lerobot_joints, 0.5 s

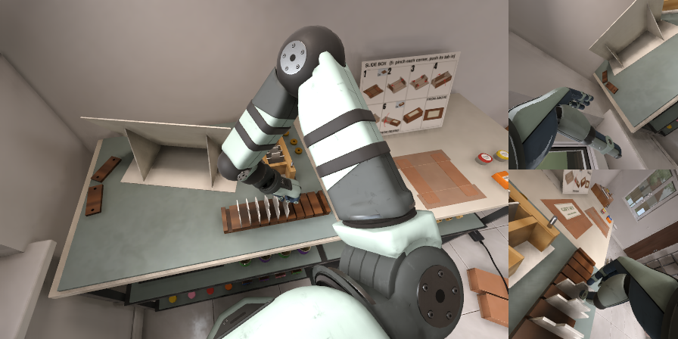R joints 123 11 29 122 66 -24 112, 340 -286 101, -2 -5 -100, -46 -89 5, 5, tips 12 27 104, 13 52 105, 5 37 62, -9 34 55. L joints 162 -11 -64 124 -63 -23 -30, 390 343 351, -1 0 -100, -97 25 1, 81, tips 13 10 103, 18 -89 104, 3 -89 105, -11 -90 102. Torso joints 748. Base. Head -31 53. Camera 117 -38 673, 51 -31 -80, -51 -86 0
{"right_j1.pos": 123.2, "right_j2.pos": 11.2, "right_j3.pos": 28.6, "right_j4.pos": 121.9, "right_j5.pos": 66.5, "right_j6.pos": -24.3, "right_j7.pos": 112.4, "right_grip.pos": 7, "right_thumb_x.pos": 12.5, "right_thumb_y.pos": 26.7, "right_thumb_z.pos": 104.4, "right_index_x.pos": 12.9, "right_index_y.pos": 52.4, "right_index_z.pos": 105.4, "right_middle_x.pos": 5.3, "right_middle_y.pos": 36.8, "right_middle_z.pos": 62.2, "right_ring_x.pos": -8.6, "right_ring_y.pos": 33.7, "right_ring_z.pos": 55.4, "left_j1.pos": 162.2, "left_j2.pos": -10.6, "left_j3.pos": -63.7, "left_j4.pos": 124.0, "left_j5.pos": -63.4, "left_j6.pos": -22.6, "left_j7.pos": -29.7, "left_grip.pos": 100, "left_thumb_x.pos": 12.6, "left_thumb_y.pos": 10.3, "left_thumb_z.pos": 103.3, "left_index_x.pos": 17.8, "left_index_y.pos": -89.0, "left_index_z.pos": 104.3, "left_middle_x.pos": 3.4, "left_middle_y.pos": -89.5, "left_middle_z.pos": 105.3, "left_ring_x.pos": -10.6, "left_ring_y.pos": -90.1, "left_ring_z.pos": 102.1, "t1.pos": 748.1, "forward.pos": 0.0, "left.pos": 0.0, "turn_left.pos": 0.0, "pan.pos": -31.0, "tilt.pos": 53.2}

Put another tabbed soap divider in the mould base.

{"right_j1.pos": 123.2, "right_j2.pos": 11.2, "right_j3.pos": 28.6, "right_j4.pos": 121.9, "right_j5.pos": 66.5, "right_j6.pos": -24.3, "right_j7.pos": 112.4, "right_grip.pos": 1, "right_thumb_x.pos": 12.6, "right_thumb_y.pos": 34.1, "right_thumb_z.pos": 104.5, "right_index_x.pos": 14.2, "right_index_y.pos": 43.1, "right_index_z.pos": 105.6, "right_middle_x.pos": 5.2, "right_middle_y.pos": 36.8, "right_middle_z.pos": 62.4, "right_ring_x.pos": -8.2, "right_ring_y.pos": 33.7, "right_ring_z.pos": 55.0, "left_j1.pos": 162.2, "left_j2.pos": -10.6, "left_j3.pos": -63.7, "left_j4.pos": 124.0, "left_j5.pos": -63.4, "left_j6.pos": -22.6, "left_j7.pos": -29.8, "left_grip.pos": 100, "left_thumb_x.pos": 12.6, "left_thumb_y.pos": 10.3, "left_thumb_z.pos": 103.3, "left_index_x.pos": 17.8, "left_index_y.pos": -89.0, "left_index_z.pos": 104.3, "left_middle_x.pos": 3.4, "left_middle_y.pos": -89.5, "left_middle_z.pos": 105.3, "left_ring_x.pos": -10.6, "left_ring_y.pos": -90.1, "left_ring_z.pos": 102.1, "t1.pos": 748.1, "forward.pos": 0.1, "left.pos": 0.0, "turn_left.pos": 0.0, "pan.pos": -31.0, "tilt.pos": 53.2}
